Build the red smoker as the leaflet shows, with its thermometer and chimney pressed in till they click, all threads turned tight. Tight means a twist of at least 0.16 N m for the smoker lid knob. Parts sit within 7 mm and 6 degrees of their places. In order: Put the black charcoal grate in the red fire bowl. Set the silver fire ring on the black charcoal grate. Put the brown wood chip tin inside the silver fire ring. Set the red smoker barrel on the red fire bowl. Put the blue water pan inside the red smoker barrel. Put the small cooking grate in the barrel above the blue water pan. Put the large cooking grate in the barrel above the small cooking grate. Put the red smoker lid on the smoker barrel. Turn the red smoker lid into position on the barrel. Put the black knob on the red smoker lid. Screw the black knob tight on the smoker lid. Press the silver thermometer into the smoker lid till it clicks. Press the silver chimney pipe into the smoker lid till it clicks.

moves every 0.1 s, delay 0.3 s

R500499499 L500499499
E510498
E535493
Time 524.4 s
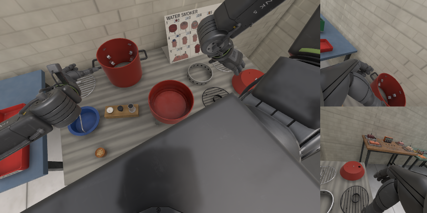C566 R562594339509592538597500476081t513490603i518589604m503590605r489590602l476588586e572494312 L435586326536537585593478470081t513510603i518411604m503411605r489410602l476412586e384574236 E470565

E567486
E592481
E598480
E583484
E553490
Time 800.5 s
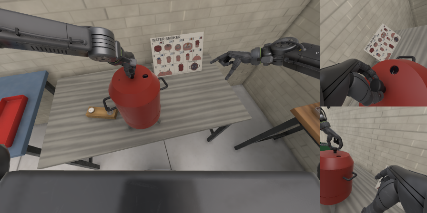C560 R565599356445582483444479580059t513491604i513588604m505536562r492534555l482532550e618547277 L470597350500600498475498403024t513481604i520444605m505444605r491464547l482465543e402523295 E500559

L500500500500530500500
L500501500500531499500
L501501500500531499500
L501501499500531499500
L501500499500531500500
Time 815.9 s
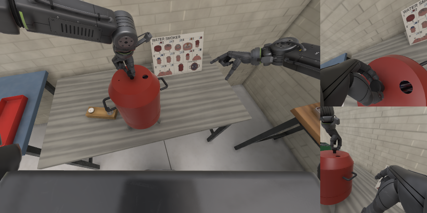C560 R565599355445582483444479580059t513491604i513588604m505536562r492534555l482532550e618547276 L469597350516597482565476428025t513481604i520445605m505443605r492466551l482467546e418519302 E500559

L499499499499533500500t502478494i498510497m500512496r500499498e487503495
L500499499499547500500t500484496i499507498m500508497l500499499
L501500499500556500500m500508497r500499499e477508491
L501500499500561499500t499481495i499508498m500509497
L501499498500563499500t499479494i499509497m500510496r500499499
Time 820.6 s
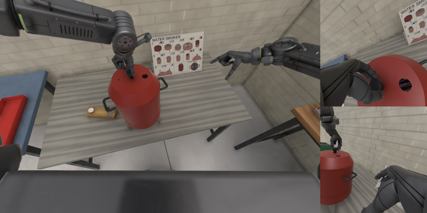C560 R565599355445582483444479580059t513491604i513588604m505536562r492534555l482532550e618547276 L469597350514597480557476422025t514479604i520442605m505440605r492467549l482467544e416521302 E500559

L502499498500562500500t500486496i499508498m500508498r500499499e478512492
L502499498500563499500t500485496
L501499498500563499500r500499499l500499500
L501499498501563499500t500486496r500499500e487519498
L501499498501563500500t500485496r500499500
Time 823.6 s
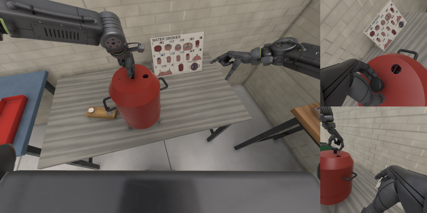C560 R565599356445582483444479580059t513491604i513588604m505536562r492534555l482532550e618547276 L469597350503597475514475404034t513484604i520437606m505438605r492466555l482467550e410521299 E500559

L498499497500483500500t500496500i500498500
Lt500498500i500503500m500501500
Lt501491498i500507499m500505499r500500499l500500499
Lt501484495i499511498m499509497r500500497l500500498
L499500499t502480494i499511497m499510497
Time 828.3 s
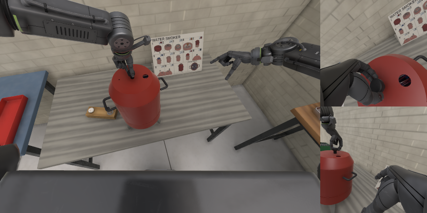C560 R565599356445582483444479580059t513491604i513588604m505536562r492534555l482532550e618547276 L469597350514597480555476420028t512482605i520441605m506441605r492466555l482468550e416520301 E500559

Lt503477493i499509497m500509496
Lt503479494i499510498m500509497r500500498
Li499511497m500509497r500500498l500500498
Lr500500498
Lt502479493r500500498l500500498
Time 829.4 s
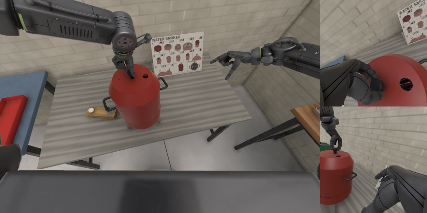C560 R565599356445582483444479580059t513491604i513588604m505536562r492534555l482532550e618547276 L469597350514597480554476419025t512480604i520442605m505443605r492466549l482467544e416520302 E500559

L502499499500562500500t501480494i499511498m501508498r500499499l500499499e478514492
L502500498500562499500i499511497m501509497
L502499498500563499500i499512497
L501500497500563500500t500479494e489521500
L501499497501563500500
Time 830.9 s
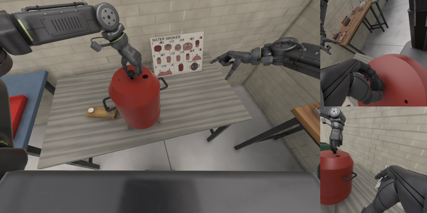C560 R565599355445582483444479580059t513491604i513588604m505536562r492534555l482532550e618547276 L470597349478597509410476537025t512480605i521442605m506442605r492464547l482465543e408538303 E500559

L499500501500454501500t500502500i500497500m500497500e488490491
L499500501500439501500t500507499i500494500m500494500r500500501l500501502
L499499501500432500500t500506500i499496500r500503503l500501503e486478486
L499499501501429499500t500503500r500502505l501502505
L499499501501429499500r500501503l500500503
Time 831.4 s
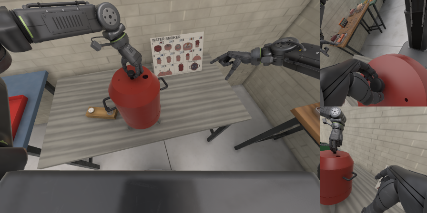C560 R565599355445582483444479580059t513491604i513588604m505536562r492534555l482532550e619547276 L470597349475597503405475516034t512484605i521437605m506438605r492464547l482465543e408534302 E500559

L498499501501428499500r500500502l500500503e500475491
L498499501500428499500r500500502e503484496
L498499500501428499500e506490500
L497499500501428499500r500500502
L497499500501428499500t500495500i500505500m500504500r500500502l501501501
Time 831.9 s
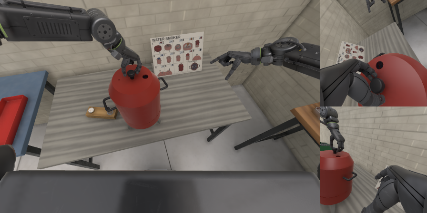C560 R565599356445582483444479580059t513491604i513588604m505536562r492534555l482532550e618547276 L469597350483597480437474426040t512487605i520435605m506434605r492466553l482466548e406524298 E500559

L497499500501428500500t500494500m500505500e521496511
L497499499501432500500i500505500m500505500e526494512
L497499499501441500500t500495500i500505500m500505500
L498499498501455501500t500499500i500505500m500505500
L498499498500473501500i500505500m500505500
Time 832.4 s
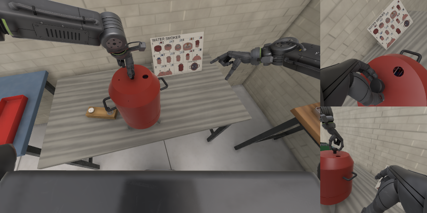C560 R565599356445582483444479580059t513491604i513588604m505536562r492534555l482532550e618547276 L469597350509597476531475408031t512483605i520440605m506439605r492466555l482467550e412521300 E500559

Lt502495499i500501500m500501500
Lt502486497i499504499m499504498r500500499l500500499
Lt503479494i498508497m499508496r500500497l500500498
Lt503476493i498510497m499510496
Li499511497l501500498
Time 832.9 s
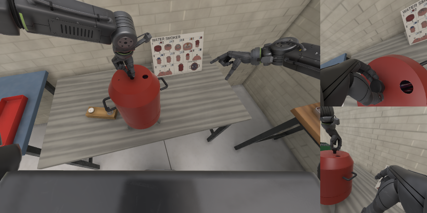C560 R565599355445582483444479580059t513491604i513588604m505536562r492534555l482532550e618547276 L469597350516597482565476428027t512482605i520443606m506442605r492466555l482467549e417520302 E500559

Li499511497r500500498l501500498
Lr500500498
L498499499r500500498l500500498
hold
Lt502478493r500500498l500500498
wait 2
Lr499499499l500499499
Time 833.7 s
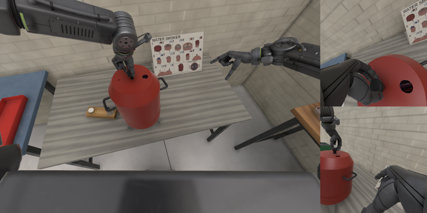C560 R565599355445582483444479580059t513491604i513588604m505536562r492534555l482532550e618547276 L469597350516597482565476428025t512480604i520443605m505442605r492467549l483467544e417520302 E500559

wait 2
L499499499500511499500
L499499499500524499500t503471489i498514495m500513495r500499499l500499499e491501496
L500499500500540499500t503469488i498515495m500514495
L500499500500552500500r500499499
L501499500500559500500t502469488i497515495r500499499e476510491
L501499499500562500500
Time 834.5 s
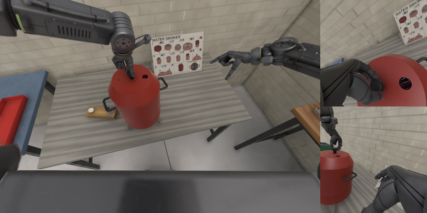C560 R565599355445582483444479580059t513491604i513588604m505536562r492534555l482532550e618547276 L469597350513597480552476418024t512480604i520444605m505443605r492465548l482466543e416520302 E500559

L501499498500563499500
L501499498500563499500e483518496
L501499498500563499500
L500499498500563499500
L500499497500563499500
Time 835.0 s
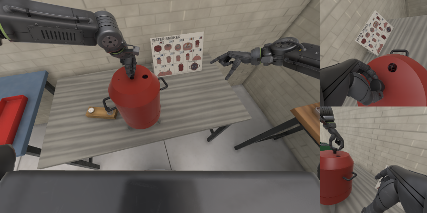C560 R565599355445582483444479580059t513491604i513588604m505536562r492534555l482532550e618547276 L470597350493597476473475407024t512480605i519444605m505443605r492464547l482465542e407524298 E500559

L500499497500563499500e502524508
L500499497500563500500
L500499497500563500500
L500499496500564500500e518517515
L499499496499562499500t500476492i499512497m500511496e523505515
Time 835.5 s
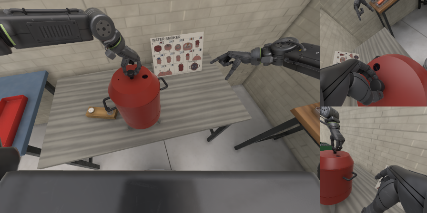C560 R565599356445582483444479580059t513491604i513588604m505536562r492534555l482532550e618547276 L470597350477597491410475465024t512480605i519443605m505443605r492464547l482465542e403533299 E500559

L499499496499554500500t500492498i500504499m500504499e525496514
L499499497499541500500t500501500i500499500m500499500e521495511
L500499498500515500500t500501500m500499500
L500499499500487500500t500501500i499498500m500498500
L500500500500461500500t499501500i500498500m500497500e489492492
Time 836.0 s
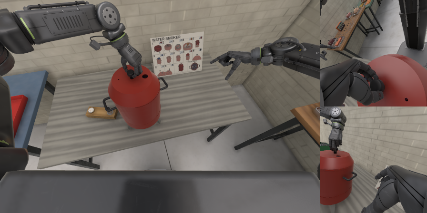C560 R565599355445582483444479580059t513491604i513588604m505536562r492534555l482532550e618547276 L469597349478597511414475545026t513481605i520443605m505442605r492464547l482465542e410538304 E500559

L499500501500443500500t500505499i500494500m500494500r500501501l500500501
L499499501500433500500t500506499i500494500m500494500r500501503l501502502
L499498501500430499500t500504500r500501506l500501503e489475486
L499498501500429499500t500501500i500498500
L499499501500429499500r500501503l500501505e500474491
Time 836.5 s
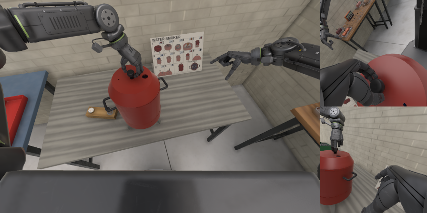C560 R565599355445582483444479580059t513491604i513588604m505536562r492534555l482532550e618547276 L470597350475597503404475513035t513485604i520438605m505437605r492465547l482465543e409535302 E500559

L498499500500428499500t500499500r500501502e501485495
L498499500501428499500r500500502e504491499
L497499500501428499500r500500502
L497499500501428499500t500497500i500503500m500503500l500500501
L497499500501427500500t500495500i500505500m500505500r500500501e521495511
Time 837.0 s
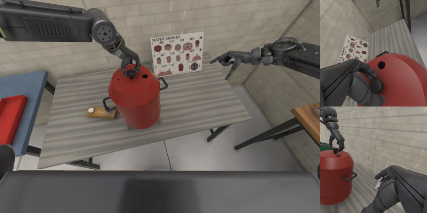C560 R565599356445582483444479580059t513491604i513588604m505536562r492534555l482532550e618547276 L469597350486597478448474418040t512487604i519435605m505434605r492467554l482468549e406524297 E500559

L497499499501429500500t500495500i500505500m500505500e527494513
L498499499501438500500t500496500i500505500m500505500
L498500498501451500500t500496500i501500500m501500500e524493509
L498500497500469500500t500496500i500499500m500499500
L498499497500484501500t500496500
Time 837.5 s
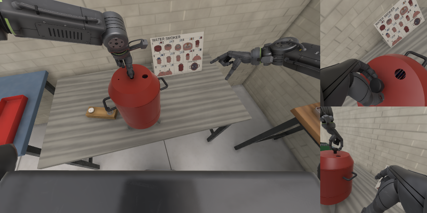C560 R565599356445582483444479580059t513491604i513588604m505536562r492534555l482532550e618547276 L469597350510597477535475410031t513483604i520439606m505439605r492466555l482468550e411521300 E500559

Lt500496500
Lt500496499i500504499m500503499
Lt501485496i499510498m500509497r500500498l501499498
Lt503474490i498515496m500514495
Lt503471488i498516496m499514495r500500497l501500498
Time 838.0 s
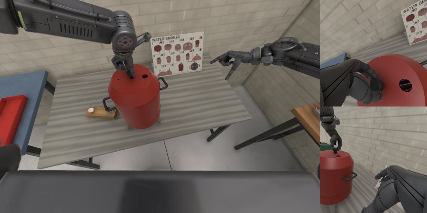C560 R565599355445582483444479580059t513491604i513588604m505536562r492534555l482532550e618547276 L469597350516597482565476428028t513479605i520438605m505438605r492466555l482468550e418519302 E500559

Lt503470488l500500498
Li498516496m500514496r500500498l500500498
L499500499500501499500r500500498l500500498
L499502499500506499500m500514495r500500498l500500498
L500503499500511500500
L500502500500517500500r500500498l500499498
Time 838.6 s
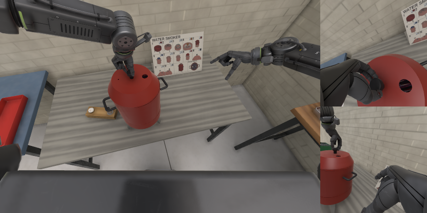C560 R565599355445582483444479580059t513491604i513588604m505536562r492534555l482532550e618547276 L469597350516597482565476428024t512477604i520441605m505440605r492466552l482467547e418519302 E500559

L500502500499522500500
L500503500499524500500
L500503500500525500500t504470487m500513495r500499499l500499499
L501503499500526500500
L501502500500526499500
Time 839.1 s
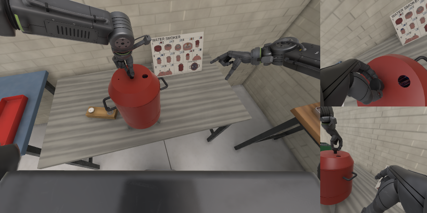C560 R565599356445582483444479580059t513491604i513588604m505536562r492534555l482532550e618547277 L469597350512597479549476416024t512478604i519441605m505441605r492467549l482466544e416520302 E500559

L501502500499526499500
L501503499499526500500m500512496r499499499
L501503499500526500500
L501503499500526500500
L501502499500526500500
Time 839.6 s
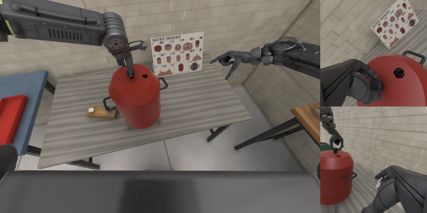C560 R565599356445582483444479580059t513491604i513588604m505536562r492534555l482532550e618547277 L470597351504597476515476404024t512478604i519442605m505441604r492466548l482465543e411522300 E500559

L501503499499526500500
L501503499499526500500
L501503499499525500500
L501502499500525499500
L501503499500526500500
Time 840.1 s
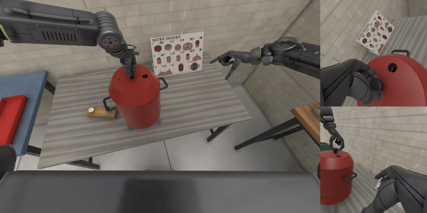C560 R565599356445582483444479580059t513491604i513588604m505536562r492534555l482532550e618547277 L470597351495597476480476405024t512478604i519442605m505441604r491465547l482465543e407525299 E500559

L502503499500526500500
L501503499500526500500
L501503499499526500500
L501503499499526500500
L502503498500526500500
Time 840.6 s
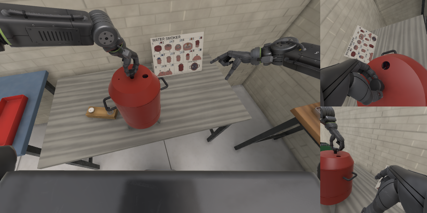C560 R565599356445582483444479580059t513491604i513588604m505536562r492534555l482532550e619547277 L470597351486597480444476421024t512479604i519442605m505442604r491465547l482465543e404529298 E500559

L501503498500524500500i499513496m500510497r500499500
L501503498500519500500
L501503499500514500500
L501503499500511500500
L500500499500496500500
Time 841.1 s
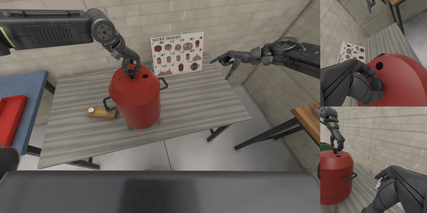C560 R565599356445582483444479580059t513491604i513588604m505536562r492534555l482532550e619547277 L470597350480597486422476443024t512479604i519442605m505442604r491464547l482465543e403533299 E500559

hold
hold
L500500499
hold
hold
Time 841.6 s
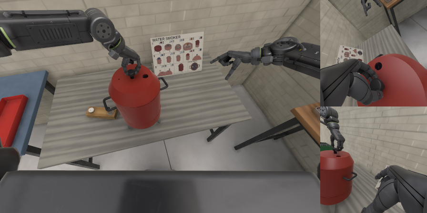C560 R565599356445582483444479580059t513491604i513588604m505536562r492534555l482532550e618547277 L470597350480597486420476445024t512479604i520442605m505442605r491464547l482465543e402534298 E500559

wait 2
Lt502478493i499509498m500507498
Lt500495499i500502500m500502500
Lt500501500i500499500m500499500
Lt500501500i500499500m500499500
Lt500501500i500498500m500498500
Lt500501500i500497500m500497500
Lt501507500i500493500m500493500r500500501l500500501
Li500495500m500495500r500501504l500501503
Lt501504500r500501503
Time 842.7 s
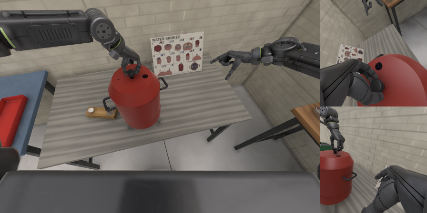C560 R565599356445582483444479580059t513491604i513588604m505536562r492534555l482532550e618547276 L470597350480597486420476445029t512482605i520441605m505440605r491464547l482465543e402534298 E500559

Lr500501505l501502504
Lr500501504
Lt500499500r500501504l500500502
Lr500500502l500500501
Ll500500502
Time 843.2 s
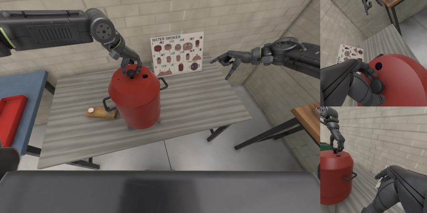C560 R565599355445582483444479580059t513491604i513588604m505536562r492534555l482532550e618547276 L470597350480597486420476445041t513488605i520435605m505434605r491465551l482466547e402534298 E500559

hold
hold
hold
hold
L500500499
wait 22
L499499499500488500500t500501500i500499500m501499500
L498498499500474500500
L498498500500456500500e505483499
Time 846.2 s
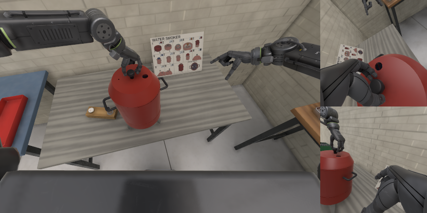C560 R565599355445582483444479580059t513491604i513588604m505536562r492534555l482532550e618547276 L470597350480597486420476445040t513487605i520435605m505434605r492466555l482467550e402534298 E500559

L497498500500442500500
L497499500501434500500
L497499500501430500500t500497500i500503500m500503500e520482507
L497499499501429500500t500495500i500505500m500505500
L497499499501430500500t500495500i500505500m500505500e528487512
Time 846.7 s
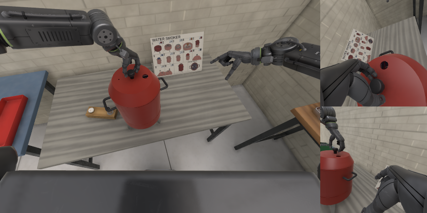C560 R565599355445582483444479580059t513491604i513588604m505536562r492534555l482532550e619547276 L470597350487597478450475417041t513488605i520434605m506433605r492466555l482467550e404530298 E500559

L497499498501439500500t500495500i500506500m500505500e531485511
L497499498501451500500t500495500i500505500m500505500e529484508
L498499498500469500500t500495500i500501500m499500500
L498499498500484500500t500499500i499501500m500501500
Lt501489497i499507498m499507498r500500499l501500499
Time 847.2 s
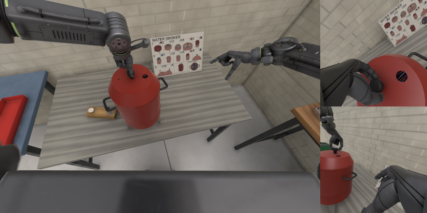C560 R565599356445582483444479580059t513491604i513588604m505536562r492534555l482532550e618547276 L469597350511597478542475413031t513483605i520439605m506438605r492466555l482467550e413523301 E500559

Lt503478492i498513496m499513495r500500497l501500498
L499500498t503478492i498513496
Lt502479493i498511497m500511496l501500498
L499499498t502480494m500510497r500500498l501500498
Lr500500498
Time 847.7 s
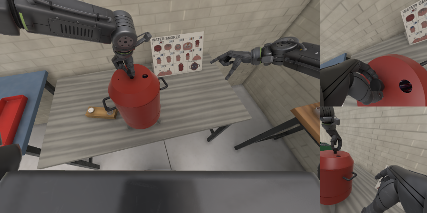C560 R565599355445582483444479580059t513491604i513588604m505536562r492534555l482532550e618546276 L469597350516597482564476427025t513479604i520442605m505441605r492466554l482467549e417520302 E500559

Lt502477492i499512497m500512496r500500498l500500498
Lt502474490i498514496m500513495r500500498l500500498
L499500498500502500500t503473490m500514495r500500498
L498501498500506500500t502480494i498511497m500510497r500500498l500500498
L498501498500511500500r500499498
L499502498499517500500t501477492i499512497m500511496l500499499
L499503498499521500500t501474490i499514496m500512495
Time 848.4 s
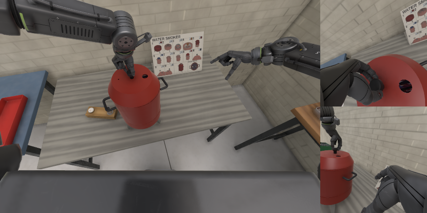C560 R565599355445582483444479580059t513491604i513588604m505536562r492534555l482532550e618546276 L469597350515597482563476426024t513479604i520442605m505441605r492466549l482467545e417520302 E500559

L499503498500524500500t501471489i498516496m500514495r500499499
L500503499500525500500i498515495l500499499
L500502499500526500500
L500503498499526500500r499499499
L499503498499526499500
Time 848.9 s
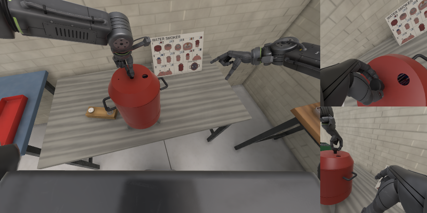C560 R565599356445582483444479580059t513491604i513588604m505536562r492534555l482532550e618547276 L469597350510597478542476412024t514479604i521443605m506442605r492465547l482466543e414521301 E500559

L499503498500526499500
L499503498500525500500
L500502498500525500500
L500503498499525500500
L500503498499526500500
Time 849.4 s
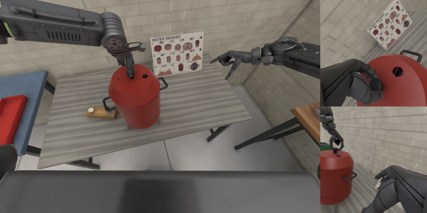C560 R565599356445582483444479580059t513491604i513588604m505536562r492534555l482532550e618547277 L469597350502597476507476403024t513479604i521444605m506442605r491464547l482465543e409523300 E500559

L499503498500526500500
L499503498500526499500
L499503498500526499500
L499503498500525500500
L499503498500525500500
